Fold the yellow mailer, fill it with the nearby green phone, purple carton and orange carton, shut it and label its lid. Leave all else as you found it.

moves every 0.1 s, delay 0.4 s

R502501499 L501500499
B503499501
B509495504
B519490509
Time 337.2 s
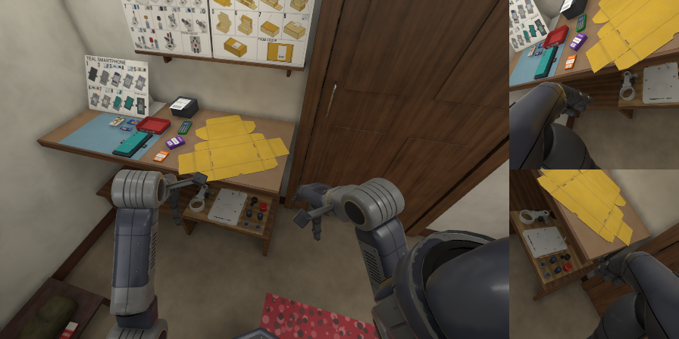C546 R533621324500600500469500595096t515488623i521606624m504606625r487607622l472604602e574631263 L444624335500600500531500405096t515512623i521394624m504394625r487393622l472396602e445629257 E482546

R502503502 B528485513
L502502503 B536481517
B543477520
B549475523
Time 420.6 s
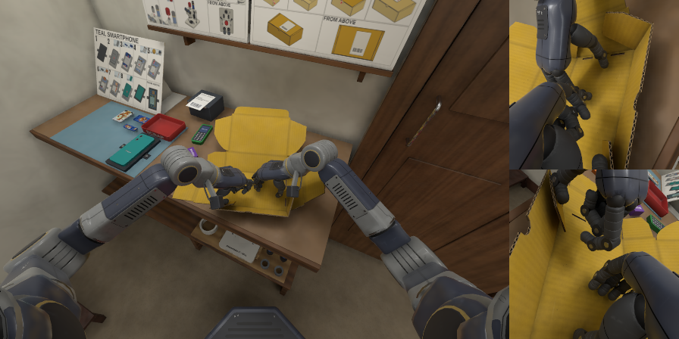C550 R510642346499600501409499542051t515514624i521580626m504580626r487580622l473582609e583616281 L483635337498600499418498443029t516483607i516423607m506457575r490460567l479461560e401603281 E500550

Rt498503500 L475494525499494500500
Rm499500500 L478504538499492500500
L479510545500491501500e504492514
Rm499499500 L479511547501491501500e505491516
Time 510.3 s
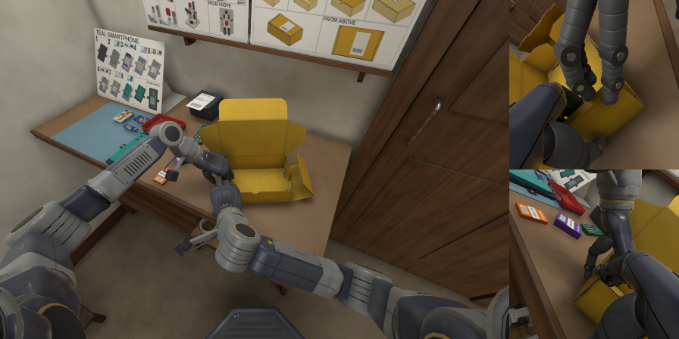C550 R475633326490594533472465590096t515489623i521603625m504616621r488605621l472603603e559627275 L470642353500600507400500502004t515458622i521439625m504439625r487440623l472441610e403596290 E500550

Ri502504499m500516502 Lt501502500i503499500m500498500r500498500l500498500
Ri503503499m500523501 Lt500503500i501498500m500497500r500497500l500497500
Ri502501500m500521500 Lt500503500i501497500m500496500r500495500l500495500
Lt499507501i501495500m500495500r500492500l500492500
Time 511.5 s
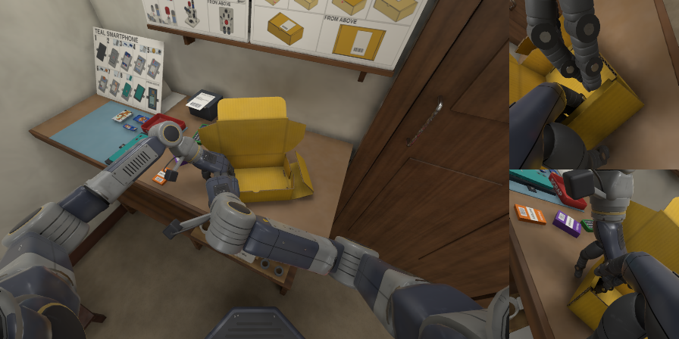C550 R475625324493597523473476593096t515490624i521604625m504604625r488605621l472603603e554622283 L470642353500600507400500502025t515472624i521430625m504433625r487431622l472430610e403596289 E500550

hold
Li501501500
hold
Li501501500
Li500501500
Lt500501500i500502500
hold
R508497501500498500500 L501500499500499500500t500497500i500506500m500504500r500505500l500505500
R526488504500492500500 L502499499500497500500
R542482508500487500500 L503499499500496500500i500506500m500504500r500505500l500506500
R548483511500485500500e538504484 L504498499500496500500t500497500i500506500m500505500r500505500l500506500
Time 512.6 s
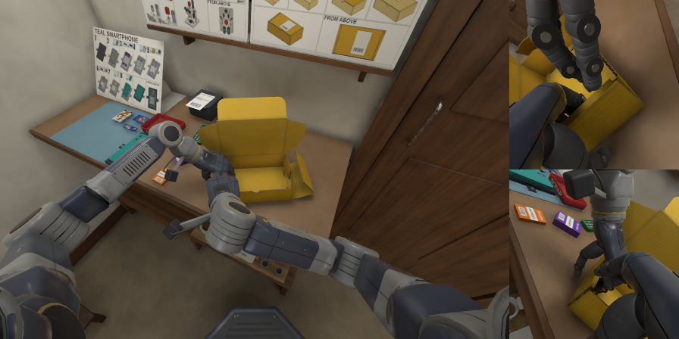C550 R475625324493597523473476593096t515490624i521604625m504604625r488605621l472603603e554622283 L470642353500600507400500502027t515474624i521430625m504433625r487432621l472430610e403596289 E500550

R549486513500484500500e537501484 L503498500501496501500i500506500r500505500l500506500
R549488514500483500500 L502498500501496501500t500497500i500506499m500505500r500505500l500506500
R548488515500484500500 L502498499500497500500t500497500i500506499m500505500r500505500l500506500
R546489515501484500500 Lt500497500i500506500m500505500r500505500l500506500
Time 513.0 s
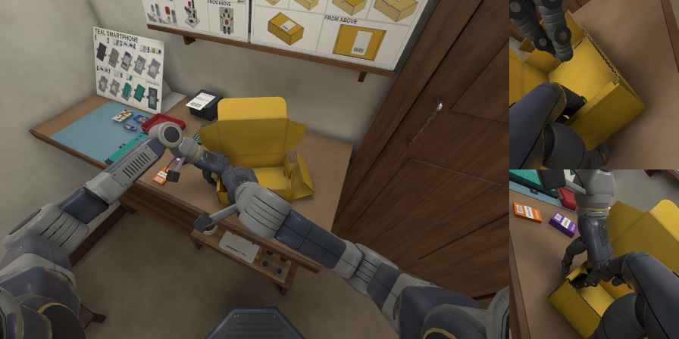C550 R490618328489597522458476587096t515490624i521604625m504604625r488605621l472603603e567624277 L471641353500600506400501497017t515470624i521438626m504438625r487438621l472437610e403596288 E500550

R543492515502484501500 L501499499500499500500t500496500m500505500r501505500
R539495515503484503500 Lt500499500i499500500m500501500r501505500
R534497515504485504500t500503501i500497501r500496500l500498501 L501500499t501487496i499505497m500502498l501502499
R530500515506486506500t500510502i500496501m500497500l500497502 Lt503471488i499513494m501506496r500504498
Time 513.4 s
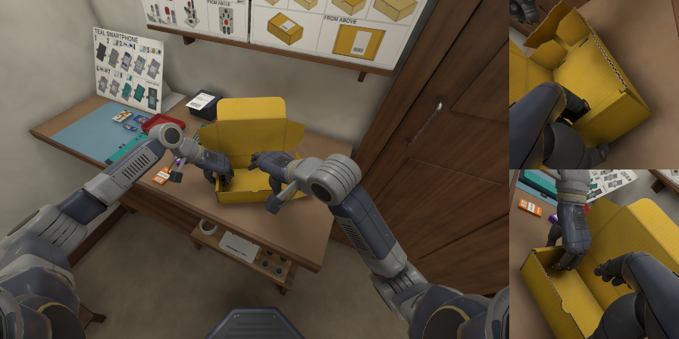C550 R510613335484597519437475574096t515490624i521604625m504604625r488605621l472603603e580623270 L471641353499600507400500493008t515468624i521444625m504444625r487444622l472445610e402596288 E500550

R527503515507486507500t500503500i500499500m500498500r500498500l500502499 Lt505460479i499520490m501510494r501507497l501502499
R525505515508487508500t500507501i500498500m500497500r500499500l500499501 Lt504463480
R525505515509488508500t500497499i500500499 Lt504463480i498523489m501511495
R524507515509487508500i500499500 Lr501506497
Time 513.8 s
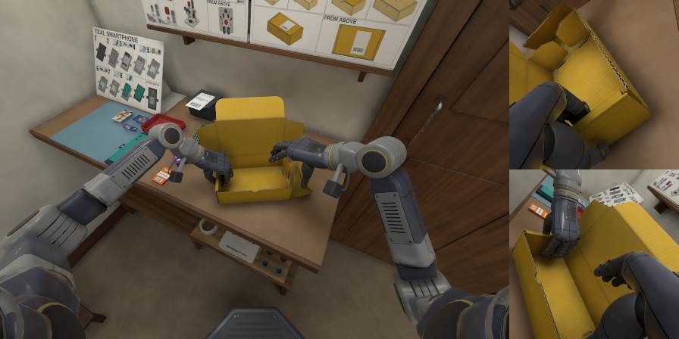C550 R525611343473594521424466555095t515493625i521602626m504604625r488602621l472601604e586622266 L471641353499600507400500492004t516465624i521446625m504446624r487447622l473447609e402596287 E500550

R524508514509487509500 Lm500511495l500501500
R523509514509488509500e507491511
R520512512509489509500
R514518507508491511500
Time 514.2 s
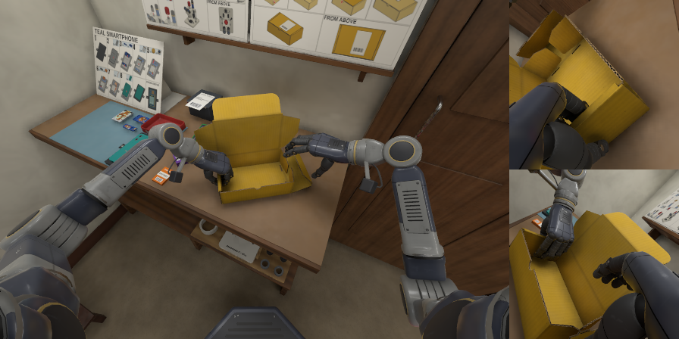C550 R536613350457587526420451534091t516495624i521600625m504601625r488601621l472601604e588621265 L471641353500600507400500492003t517464624i522446625m505447625r488448622l473448609e402596287 E500550

R505526502506494512500
R499532498505497513500
R496530497504499512500
R498517497502499507500
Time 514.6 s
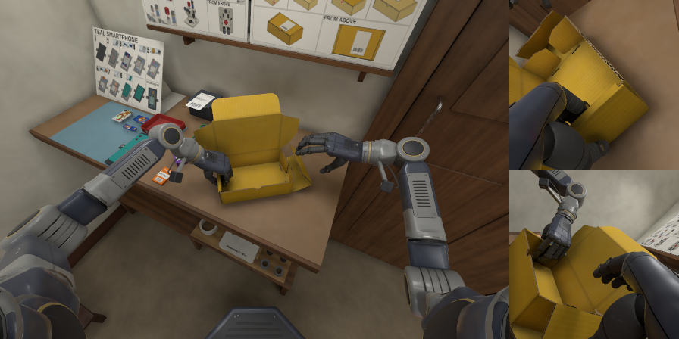C550 R543619356440575528425435514092t516494624i521600625m504601625r488601621l472600604e589620268 L471641353500600507400500492003t517464624i522446625m503447624r488449621l473449609e402597287 E500550

hold
Lt502463480i497523488l500501500
hold
hold
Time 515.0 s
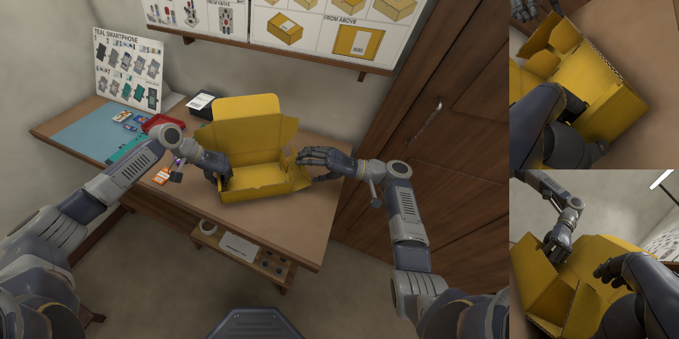C550 R542629355428563529436423508092t516494624i521600625m504601625r488601621l472600604e584623267 L471641353500600507400500492003t517464624i522446625m503447625r488449621l473449609e402597287 E500550

hold
R500499499 L500499499
hold
hold
hold
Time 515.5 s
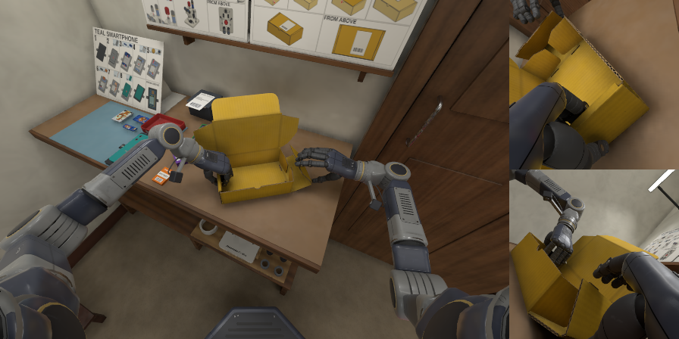C550 R542629355428562529437423507092t516494624i521600625m504601625r488601621l472600604e583623267 L471641353500600507400500492003t517464624i521446625m503447625r488449621l473450609e402596287 E500550

R501500496500501500500 L501500499500503500500
R500500494500502500500 L501500499500505500500t501463480r500504498l501501500
R500500493500502500500 L501499498500506500500
R500500493500502500500 L501499498501506500500
R500500493500502500500 L501500498501506500500
